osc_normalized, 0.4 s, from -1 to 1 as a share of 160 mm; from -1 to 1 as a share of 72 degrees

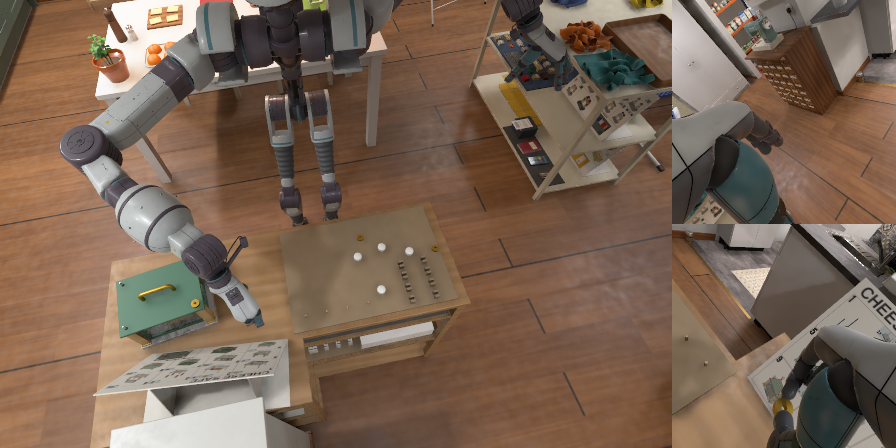R 790 -184 148, -8 -5 -100, 89 45 -10, 8, tips 25 35 134, 27 72 136, 9 56 79. L 267 739 409, 0 1 -100, -38 -92 -1, 119, tips 22 14 152, 30 -130 154, 6 -130 154. Base. Camera 1173 58 1210, -52 3 -86, 12 99 -4

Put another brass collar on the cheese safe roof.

[0.013, -0.676, 0.155, 0.001, 0.001, -0.119, 1.00, 0.000, 0.000, 0.000, 0.000, 0.000, 0.000, 0.000, 0.000, 0.000, 0.000, 0.000, 0.000, 0.000, 0.000, 0.000, -1.00, 0.000, 0.000, 0.000, 0.000, 0.000, 0.000, 0.000, 0.000, 0.000, 0.000, 0.000, 0.000]
